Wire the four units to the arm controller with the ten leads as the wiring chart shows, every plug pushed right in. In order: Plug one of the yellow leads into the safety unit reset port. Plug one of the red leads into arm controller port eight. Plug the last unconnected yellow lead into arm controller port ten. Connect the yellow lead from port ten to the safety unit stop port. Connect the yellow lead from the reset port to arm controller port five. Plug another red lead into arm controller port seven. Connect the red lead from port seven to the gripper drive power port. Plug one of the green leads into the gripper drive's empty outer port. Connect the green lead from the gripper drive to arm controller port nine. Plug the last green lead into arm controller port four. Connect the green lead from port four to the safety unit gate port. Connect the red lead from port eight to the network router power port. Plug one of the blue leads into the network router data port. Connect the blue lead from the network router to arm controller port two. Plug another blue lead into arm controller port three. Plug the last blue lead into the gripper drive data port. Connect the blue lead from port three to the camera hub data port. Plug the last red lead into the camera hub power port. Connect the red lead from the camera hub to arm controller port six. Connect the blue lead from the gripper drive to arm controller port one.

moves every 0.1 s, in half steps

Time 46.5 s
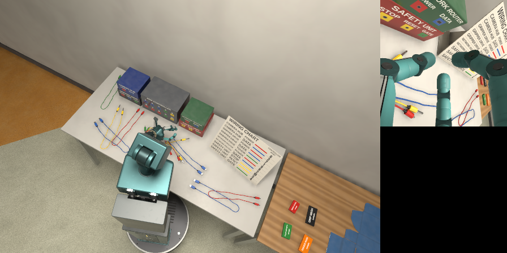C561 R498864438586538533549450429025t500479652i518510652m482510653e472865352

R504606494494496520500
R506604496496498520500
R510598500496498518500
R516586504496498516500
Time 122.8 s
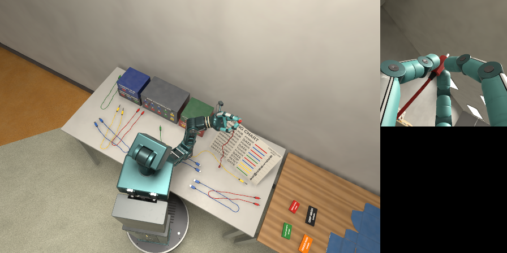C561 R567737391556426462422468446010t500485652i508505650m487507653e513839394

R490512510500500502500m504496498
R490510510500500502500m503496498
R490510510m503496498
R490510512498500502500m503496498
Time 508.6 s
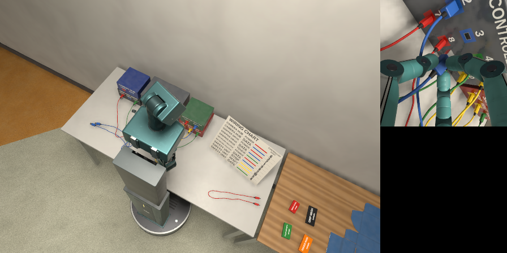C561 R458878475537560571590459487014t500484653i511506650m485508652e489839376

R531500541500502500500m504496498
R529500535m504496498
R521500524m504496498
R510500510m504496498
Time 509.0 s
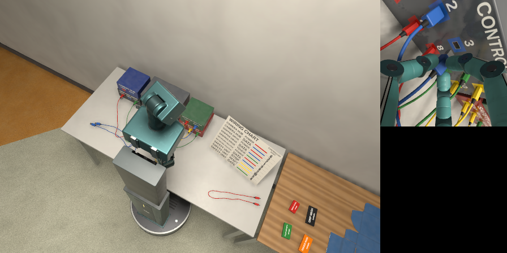C561 R463878481537560571590459487014t500484653i511506650m485508652e487839379

Rm504496498
R500498500500502500500m504496498
Rt500504498m504496498
R498500500m504496498
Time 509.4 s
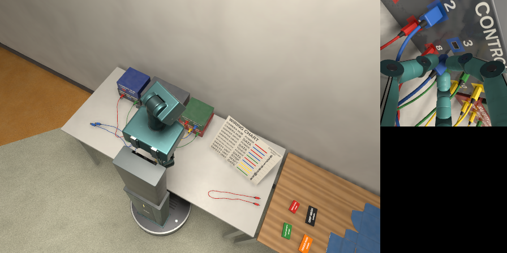C561 R464878481538560571590459486014t500484652i511506650m485508652e487839379

Rm504496498
R502500504498498502500i499500500m504495498
R508500512494498506500t500504498m504495498
R512500518494498506500m505495498
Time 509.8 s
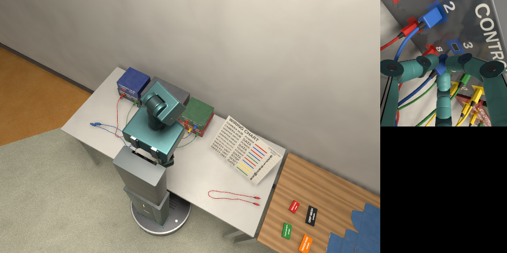C561 R464878483536563569591462488013t500484652i510506650m485509652e487839380

R510500518496498504500m505495498
R508502514498498502500m505495498
R506500512m505495497
R504498508m504495497
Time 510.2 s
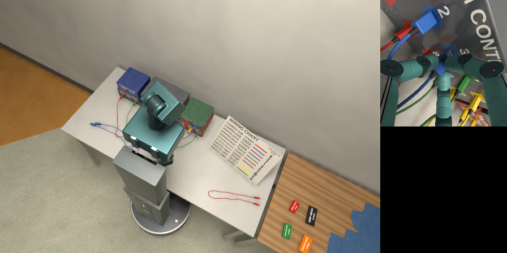C561 R466878486534564569592463490013t500484652i510506650m485508653e486839382

R502498504m505495497
Rt500505498i499499499m506495497
Rt500506497i497499498m507494496
Rt500507497i496498498m508493495
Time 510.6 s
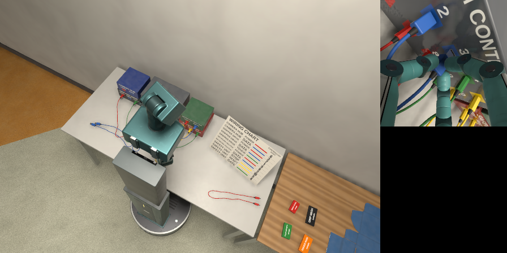C561 R466878486534564569592463490012t500484652i509505649m485508652e486839383

R500500502500500500500t500508496i495497497m510492494
R498500498t500509496m511491493
R498498496i497498498m511492494
R500498496t500506498i502501501m507494496
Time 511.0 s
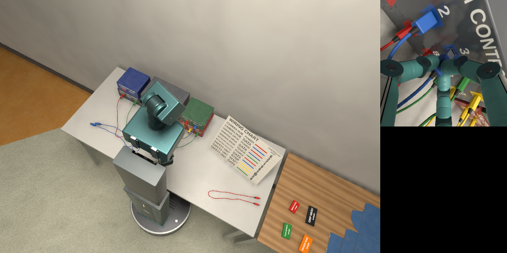C561 R466878485534564569592463490008t500484652i504503647m486508652e486839382

Rt500503499i506503503m504496498
Rm504496498
Rt500504498m504496498
Rm504495498
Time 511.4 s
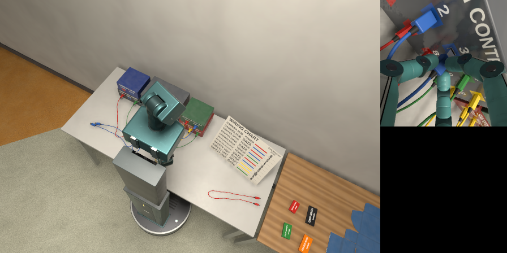C561 R466878485534564569592463490013t500484652i510506649m486508652e486839382

Rm504495498
Rm504495497
R502500502m505495497
R504500506m505495497
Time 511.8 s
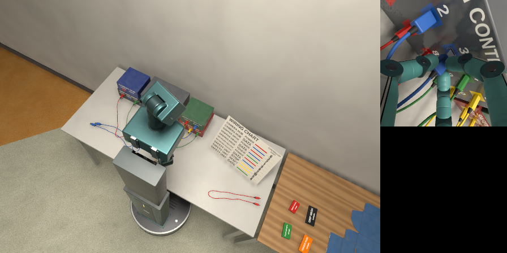C561 R466878485534564569592463490013t500484652i510506650m486508652e486839382

R504500506m504495498
R502500504m504495498
Rm504495498
Rm504495498
Rm505495497
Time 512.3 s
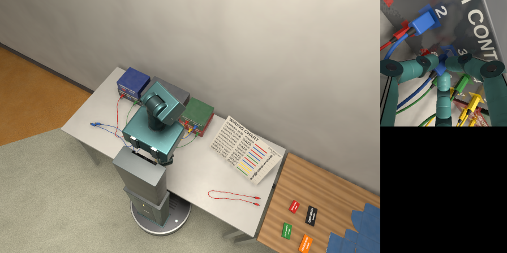C561 R467878486534564569592463490013t500484652i510506650m485508652e486839383

Rm505495497
Rm505495497
R502500502t500505498i498499500m506494497
R502500506t500508497i496497498m509493495
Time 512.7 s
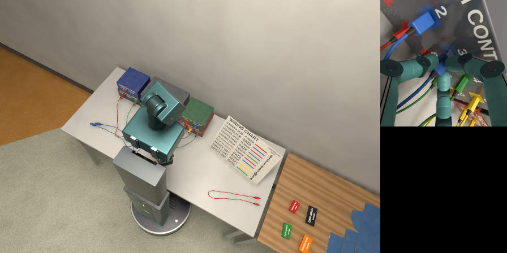C561 R467878486534564569592463490013t500484652i510506650m486508652e486839383

R504500510t500509496i494497497m510492494
R506500512t500511496i493496496m513490493
R508500514t500512494i493496495m515489491
R508500514t500514493i493496495m517488489
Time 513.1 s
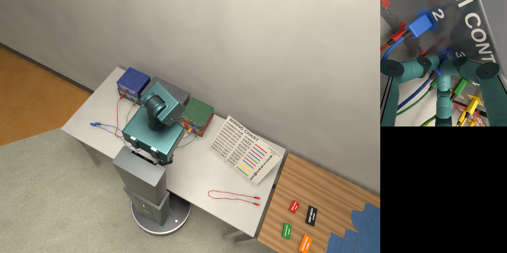C561 R467878487534565568592463490006t500485652i503502646m486508652e485839384

R508500516t500515492i494496496m519487488
R510500518t500517491i493496495m521486486
R510500520m521486486
R510502520m521486486
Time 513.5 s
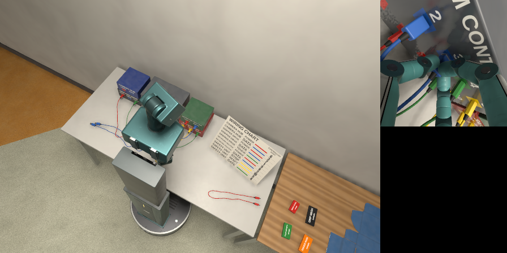C561 R468878488534565568592463490005t500485652i502501645m486508651e485839385

Rm521486487
R508500512502500500500i494497496m520486486
Rm520486487
Rm520486487
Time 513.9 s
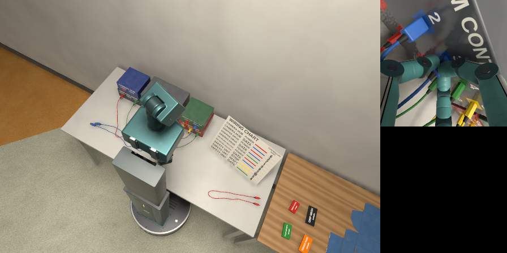C561 R468878489533565569593463490005t500485652i501501644m486508651e485839385

Rt500520489i491495494m524484484
R504500508t500522487i489494492m526483481
R500502504t500517491i491495494m521486487
R500502502t500506497i497498498m507495496
Rt500499500i501500500m499500500
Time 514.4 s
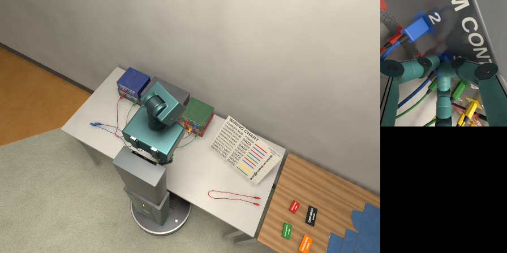C561 R468878489533564569592463490005t500485652i501501644m486508652e485839385

R502502504t500499500i502501500
Rt500498500m499501500
Rt500498500i503502501m499501500
hold
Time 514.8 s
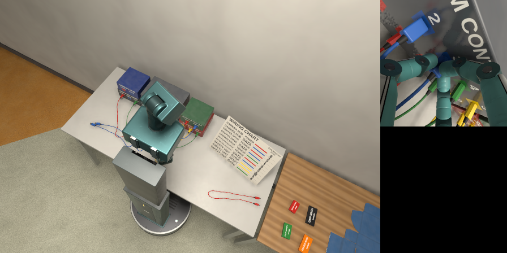C561 R468878489534564569592463490010t500482652i503502644m484509652e485839385

Rm499501499
R500498498
R496492492
R492486486t500499500i506504503m500500501
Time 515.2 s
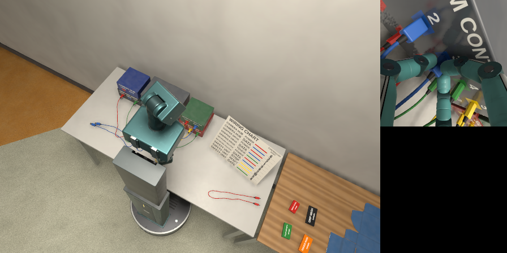C561 R468877489533564569592463490012t500481652i504502645m483510651e485839384

R485480472508502496500i509505505m499500501
R479476460514502490500t500498500i510506505
R477478458516502490500i508505504
R479480462516502492500i506503503
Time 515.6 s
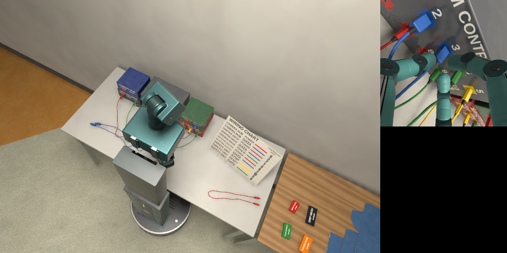C561 R464873483537558573590460486020t500480652i513507650m483510652e488839378

R485486472512502494500
R490490482508502496500i502501501
R494496490
hold
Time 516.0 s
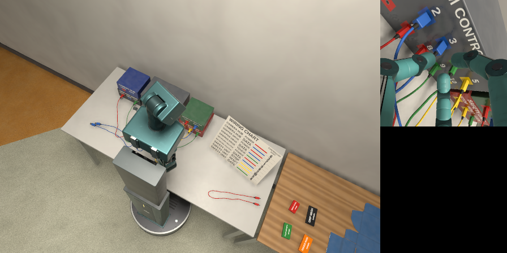C561 R461870477540550576589457482024t500479652i517510652m483510652e490839375

hold
hold
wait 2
R500498500e498512502
Re498520502
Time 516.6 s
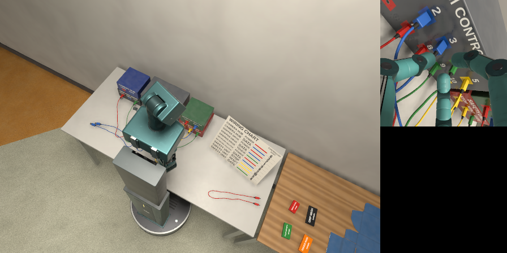C561 R461870477540551576589457482024t500479652i517510652m483510652e490840375

Re498524504
Re496526504
Re496532506
Re496534508
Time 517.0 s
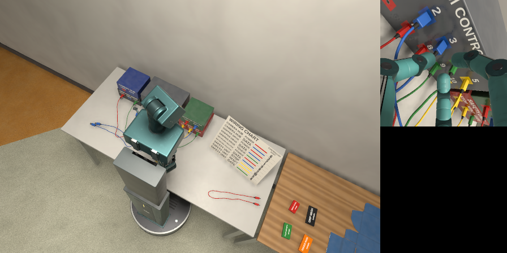C561 R461870477540551576589457482024t500479652i517510652m483510652e489846376

Re494538508
Re492540510
Re492542512
Re490542514
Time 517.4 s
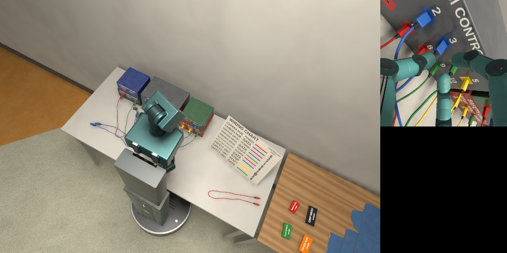C561 R461870477540551576589457482024t500479652i517510652m483510652e488854378

Re490542516
Re488542516
Re488542518
Re486542520
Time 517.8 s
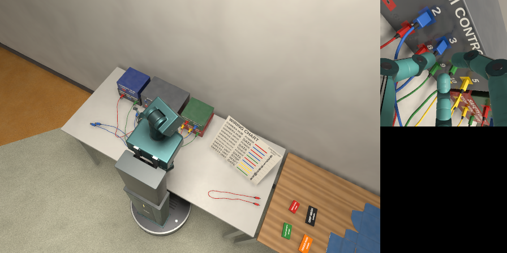C561 R461870477540551576589457482024t500479652i517510652m483510652e486864381

Re486540520
Re486534520
Re488530518
Re490526516
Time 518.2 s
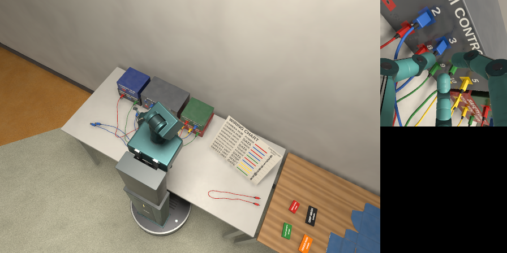C561 R461870477540551576589457482024t500479652i517510652m483510652e483871385

R500502500e492520512
Re494514510
hold
hold
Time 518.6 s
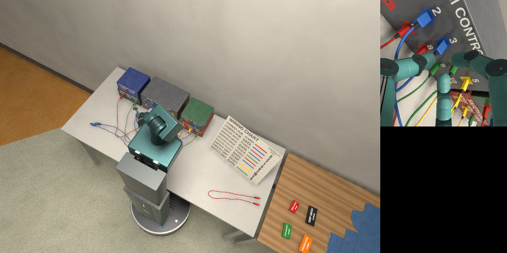C561 R461870477540551576589457482024t500479652i517510652m483510652e482875387

hold
hold
R492492498500494498500t500499501i502501501m498501501
R480482496500484496500
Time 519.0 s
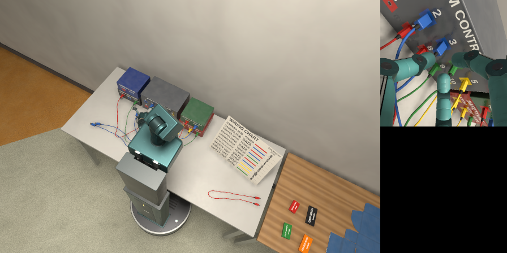C561 R460868477538550578589456485025t500479652i518510652m482510652e482874387

R464478495498476496500i501501500
R452480497498470496500
R444486499498466498500
R440492499496464498500
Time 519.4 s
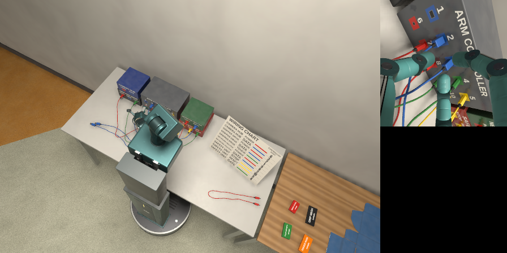C561 R450865476523550583589454503027t500478653i519511652m481511653e480874390

R438496497496462498500
R436500497498462498500
R438504495496464498500
R440506495496464500500
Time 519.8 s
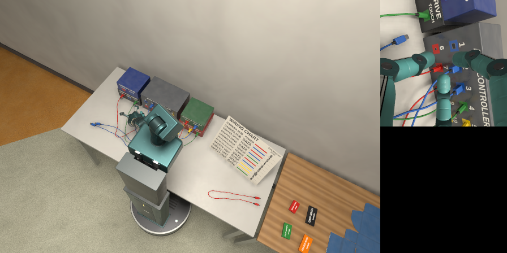C561 R436865476501552585584453528027t500478653i519511652m481511653e477873394

R442510493496462500500
R444514493498462500500
R444516493498462500500
R444518493498462500500
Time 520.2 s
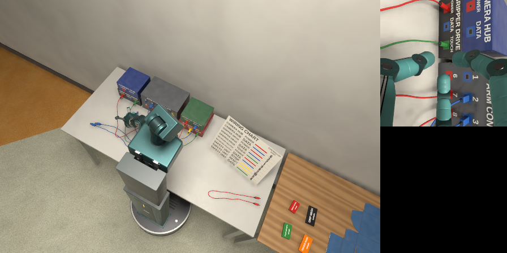C561 R421868474474554580570454554027t500478653i519511652m481511653e476873396

R446522493498462500500
R448524495498464500500
R448526495498464500500
R448530495496462500500
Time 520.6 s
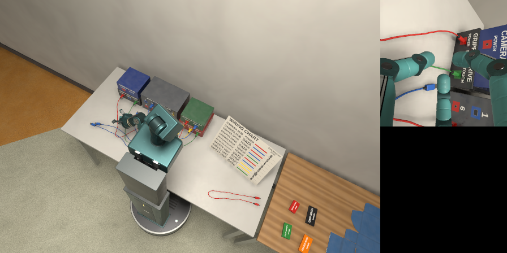C561 R410873472456555571555454569027t500478653i519511652m481511653e474872399

R450532495496462500500
R450532495498462502500
R450534493498462502500
R452534495498464500500
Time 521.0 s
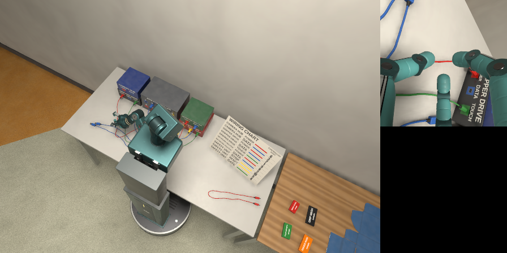C561 R397881470436556553531456584027t500478653i519511652m481511653e472870404

R452534495498464500500
R452534495496462500500
R452534495496462500500
R452536497498464500500
